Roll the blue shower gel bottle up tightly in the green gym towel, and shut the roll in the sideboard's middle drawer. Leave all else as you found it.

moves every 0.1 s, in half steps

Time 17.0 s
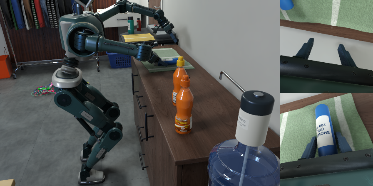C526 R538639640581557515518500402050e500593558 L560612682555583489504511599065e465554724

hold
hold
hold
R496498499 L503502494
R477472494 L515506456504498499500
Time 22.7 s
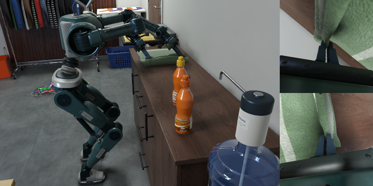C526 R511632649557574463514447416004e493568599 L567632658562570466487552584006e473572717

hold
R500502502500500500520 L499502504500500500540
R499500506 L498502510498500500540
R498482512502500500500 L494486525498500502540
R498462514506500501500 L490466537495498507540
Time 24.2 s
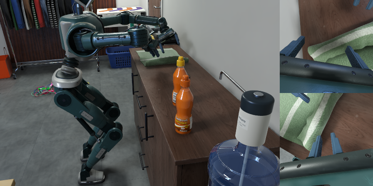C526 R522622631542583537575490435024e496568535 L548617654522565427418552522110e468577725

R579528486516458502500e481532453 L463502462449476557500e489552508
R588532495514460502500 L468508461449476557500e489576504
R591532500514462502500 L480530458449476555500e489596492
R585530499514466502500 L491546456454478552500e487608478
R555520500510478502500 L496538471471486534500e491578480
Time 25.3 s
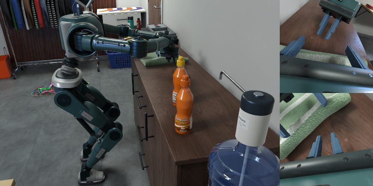C526 R547630629521576561595500468024e495580532 L541624642515531406401500484110e464601723

L500498500
L500498500
hold
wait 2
R502502500498500500492 L506522458
R502502502 L514542423
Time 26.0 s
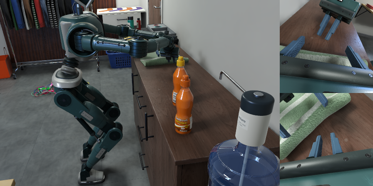C526 R547630629521577561595500468019e495580532 L542625639515531406401500484110e465602721

R499504506498498500500 L509554441
R499506508 L501546494498498498500
R498510516 L493518543488498496500
R497514522 L489492571476500496500e460544520
R494518538 L486490589470500495500e453554517
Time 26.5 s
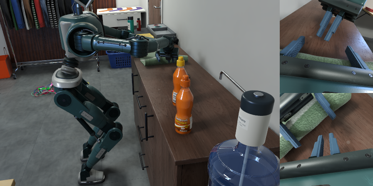C526 R546632631520577560595500469016e497581535 L542632636516525405401500484110e464610718

R494518554 L486492593470500495500e456552509
R493518562 L487496595474500496500e463542506
R491516561 L488502593480500497500e471532506
R491512561 L486508593488500498500e478512515
R491510559 L487508583498500500500
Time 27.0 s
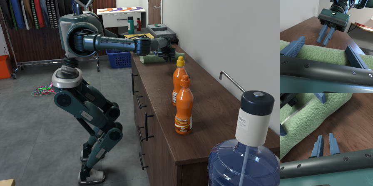C526 R544636647520577560595500469016e500582547 L538627662516501401401501484110e455619721

R494506554 L492486549506500501500
R495502544 L500462510512500502500
R496500526 L505462466514500502500
L510480437514500502500
R500500500 L513510417512500502500
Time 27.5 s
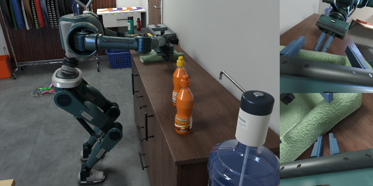C526 R543637656520577560595500468016e502582555 L538622661516510402401500484110e455615724

L515530417508500501500
L508544451504500501500
R500500502 L501546494500500500500
R499500506 L493522547486500498500
R498500514 L485500583476500496500e477510515
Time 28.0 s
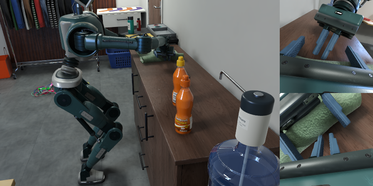C526 R542637657520577561595500469016e502582555 L540629654516510402401501484110e457619719

R496502528 L484500607482500497500e476498527
R494502540 L483504613492500499500
R495502548 L483506609e485494520
R494502550 L485502599e490492515
R493502543 L490484563506500501500
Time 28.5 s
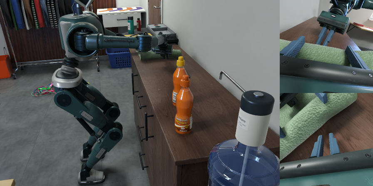C526 R541637667520577561595500469016e502583565 L535627680516501401401500484110e452617725

R495500534 L497462518512500502500
R498500516 L505462470514500502500
R499498506 L509480439514500502500
L514510421512500502500
L514530421508500501500
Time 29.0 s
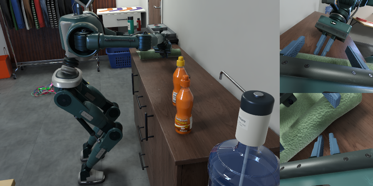C526 R540637671520577560595500469016e502583569 L537622672516512402401500484110e453615727

L508544451
L501544494498500500500
R499500506 L493522547486500498500
R498502514 L485500585478500497500
R496504528 L484500607482500497500e491490517
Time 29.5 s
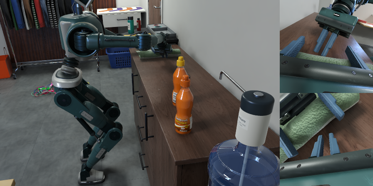C526 R540637672520577561595500469016e502583570 L537628671516508402401501484110e453618724

R494502540 L483504611e497478520
R492500549 L483506609502500502500e502472516
R492500549 L485506599508500503500e506468513
R495500532 L488506563508500501500
hold
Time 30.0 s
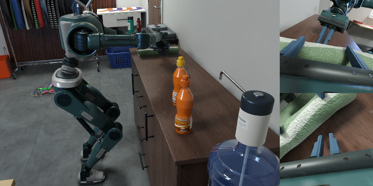C526 R538637683520577561595500469016e500584580 L533626697516505401401500484110e454612728

R502502502 L499510506
hold
hold
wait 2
R502502498
hold
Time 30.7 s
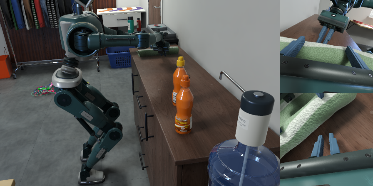C526 R538637683520577561595500469016e500584581 L532626698516505401401500484110e454611728

R502502500
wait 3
R502502502 L499506504
R500502514 L500482502506500501500
R496500524 L500460498510498502500
R495500517 L504460472510500502500
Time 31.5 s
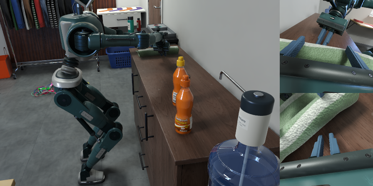C526 R538638686520577560595500469016e499584583 L532623698516508402401500484110e452610730

L509480441510500502500
R502500500 L514510419508500501500
L512530423
L507544453502500500500
R499500494 L502546484
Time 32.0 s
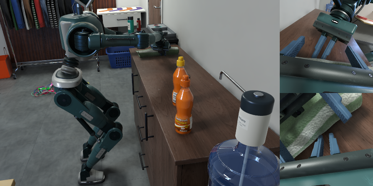C526 R538638686520577560595500468016e499584584 L535625682516514402401500484110e451614728

R506500458 L503530480e503508492
R514500419 L507512455e505506491
R520500394 L512508423e509512483
R519500392 L515508401
R518500394 L517508391
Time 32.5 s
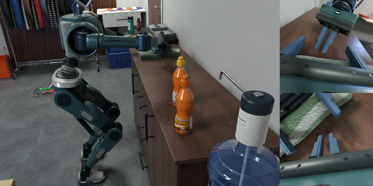C526 R541638666521577561595500468016e502583564 L537629668516515402401501484110e454616725

R517500401 L514506393
R511500429 L512506409
R506502458 L509508429
R502502484 L506506458
hold
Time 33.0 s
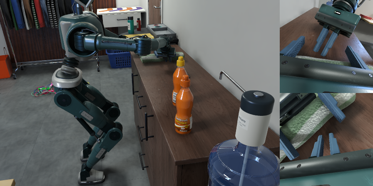C526 R544637650520577561595500468016e501583550 L540629649516515402401501484110e458619717

hold
hold
R502500498
hold
hold
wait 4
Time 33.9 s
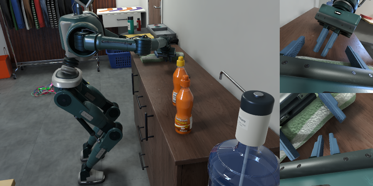C526 R544637650520577560595500468016e501583550 L541628648516516403401501484110e458619717

R498502510 L492500537484500498500
R497502520 L486494581472500496500
R495502534 L484496605476500496500e476502525
R493500545 L484500607
R494502554 L483506609
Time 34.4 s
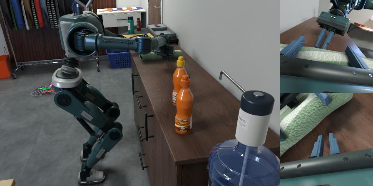C526 R542637658520577561595500469016e501583555 L537626669516502401401500484110e454619722

R492502555 L485504601
R493502545 L493482562506500501500
R497500534 L500462516512500502500
R499500518 L505462470514500500500
L509480441514500502500
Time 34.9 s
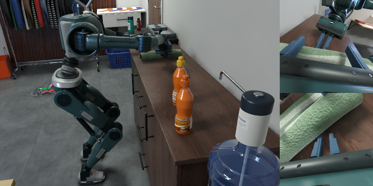C526 R541637667520577560595500469016e502584565 L536620675516509402401500484110e452615727

L512508421510500502500
L514530423508500501500
L507546453e509512481
L501544496498500500500
R497500506 L492522551486500498500
